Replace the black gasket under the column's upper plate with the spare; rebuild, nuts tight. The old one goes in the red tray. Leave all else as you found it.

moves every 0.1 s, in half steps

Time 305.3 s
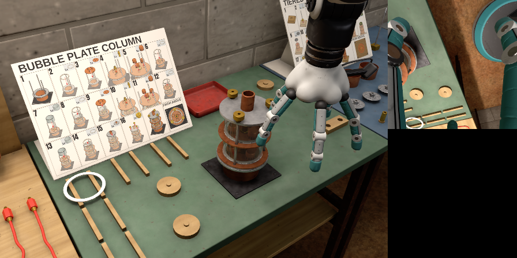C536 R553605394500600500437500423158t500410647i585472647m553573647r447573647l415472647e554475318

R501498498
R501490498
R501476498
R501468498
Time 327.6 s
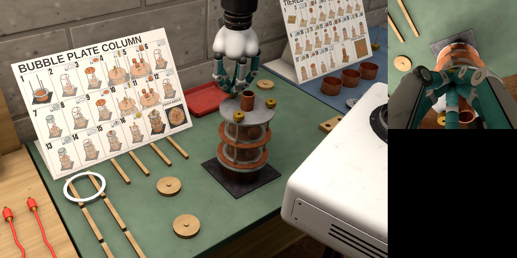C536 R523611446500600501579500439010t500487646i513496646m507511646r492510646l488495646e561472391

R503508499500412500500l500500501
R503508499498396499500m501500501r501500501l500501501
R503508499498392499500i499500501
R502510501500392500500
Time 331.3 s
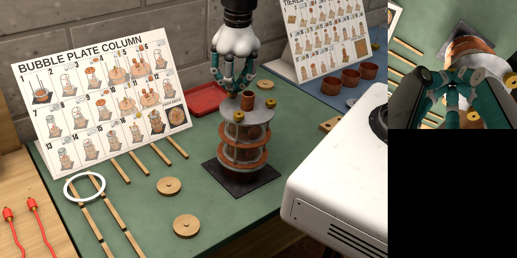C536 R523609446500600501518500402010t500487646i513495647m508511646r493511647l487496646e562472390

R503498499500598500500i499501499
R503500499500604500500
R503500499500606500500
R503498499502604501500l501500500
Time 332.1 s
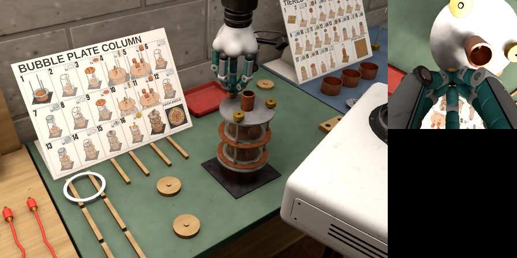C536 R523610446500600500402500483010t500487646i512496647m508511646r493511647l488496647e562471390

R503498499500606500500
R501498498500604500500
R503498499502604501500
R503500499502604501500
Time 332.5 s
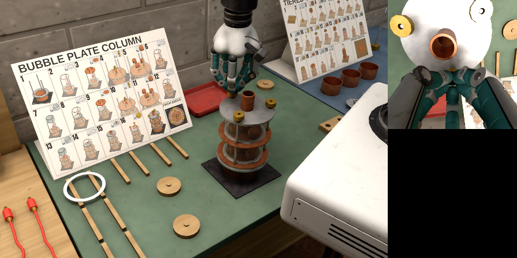C536 R523609446500600501419500558010t500487646i512496647m508511646r493511647l488496647e562471390

R503500499500604500500
R503498499500604500500
R502498501500606500500
R503498499501606503500
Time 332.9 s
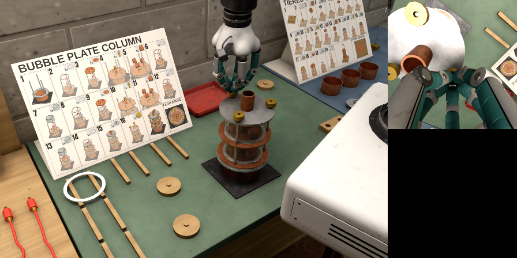C536 R523609446501600500475500597010t500487646i512496647m508511646r493511647l488496647e562472390

R503500499502604501500
R503498499500604500500
R503498499500604500500
R503498499502604501500
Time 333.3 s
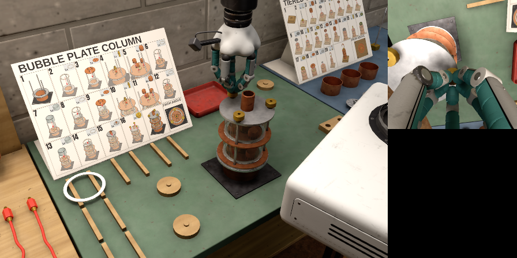C536 R523609446501600500551499586010t500487646i512496647m508511646r493511647l488496647e562471390

R503500499502604501500
R503500499499604502500
R503498499499604502500
R503498499500606500500
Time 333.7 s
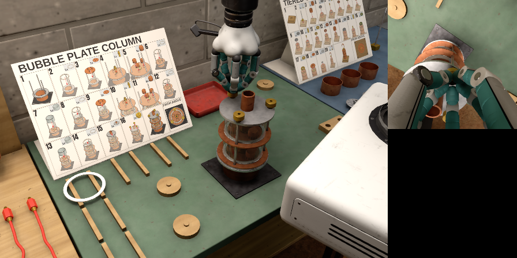C536 R523609446500600500599500514010t500487646i512496647m508511646r493511647l488496647e562471390

R501498498500606500500
R501498498500604500500
R503498499502604501500
R503504499503584499500
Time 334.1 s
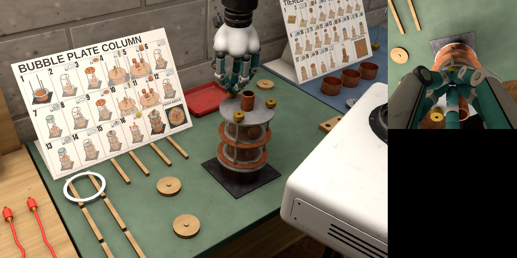C536 R523609446500600500585500447010t500487646i512496647m508511646r493511647l488496647e562471390

R503512499500544500500
R502514501500492500500
R503510499500440500500
R503510499500406500500
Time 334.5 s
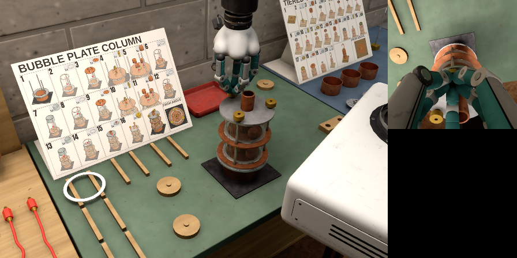C536 R523610446500600501590500456011t500487646i512497646m507511646r492511647l488496646e561472391

R503508499498394499500i500499501m501499501
R502508501498392499500l499500501
R502510501500392500500
R503510499500392500500
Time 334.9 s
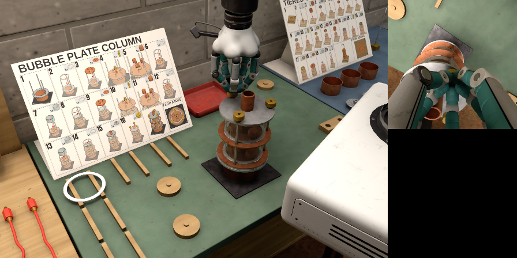C536 R523610446500600501597500524010t500487646i511497646m506511646r492511647l488496646e561472391

R503510499498392499500
R501510498498394499500i501498501
R501510498498394499500m502499501
R501510498500392500500i502498501
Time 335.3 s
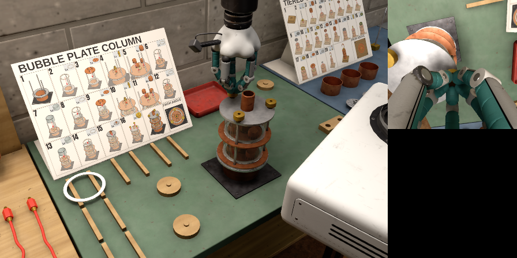C536 R523610446500600501543499590010t500487646i511496646m506510647r492511647l488496646e561472391

R501510498498392499500m503499501
R501510498498392499500
R501510498498392499500
R502510496498394499500m504499501l499501501
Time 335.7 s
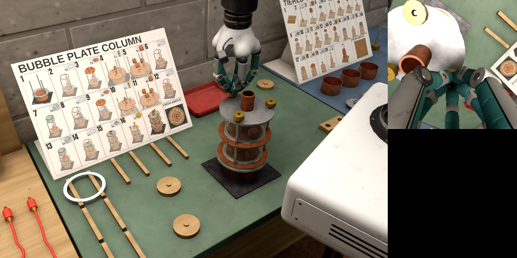C536 R523610447500600501465499594010t500487646i512496646m506510647r492511647l488495647e561472391

R502510496498394499500
R504510497498392499500i502499501l499502501
R504510497498392499500m504500501
R504510497498392499500i502499501
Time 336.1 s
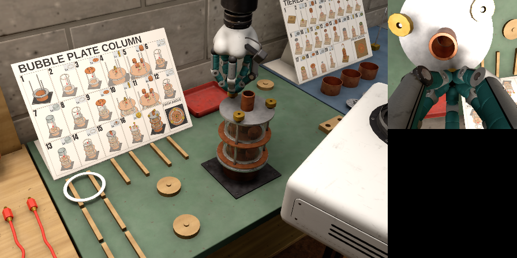C536 R522610447500600501409500541010t500487646i512496646m507510647r492511647l488496647e561472391

R504510497498392499500
R504510497498394499500
R504510497500394500500
R504510497500392500500m504500500l498502501
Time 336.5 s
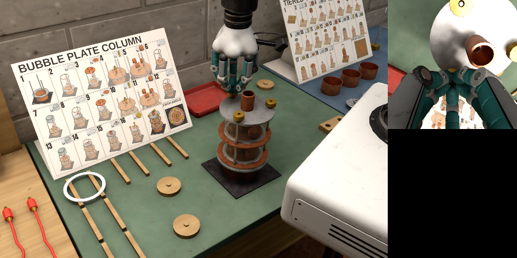C536 R522610447500600501407500464010t500487646i512496646m507510647r492511647l489496647e562472391

R504510497498392499500
R504510497499392497500m504500501l497502501
R504510497500394500500m500500501
R504510497500394500500l497501501
